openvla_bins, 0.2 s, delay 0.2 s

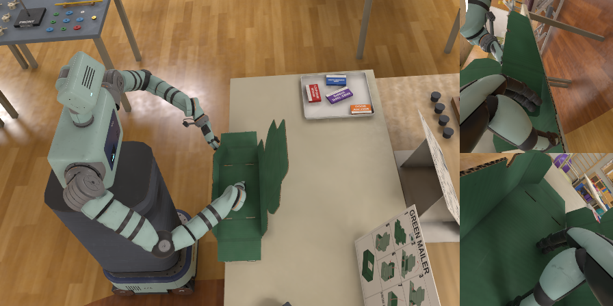R 39 178 1739, 12 57 81, 19 -82 54, 81, tips 13 -7 103, 18 89 104, 3 90 105. L -46 -33 1890, 59 49 64, -21 -67 71, 43, tips 12 -11 105, 18 -67 105, 3 -67 105. Base. Camera 1519, -11 -59 -80

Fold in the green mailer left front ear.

128 128 128 128 128 128 255 128 128 128 128 128 128 128 128 128 132 129 127 125 128 131 137 128 128 128 128 128 128 128 128 128 128 128 128
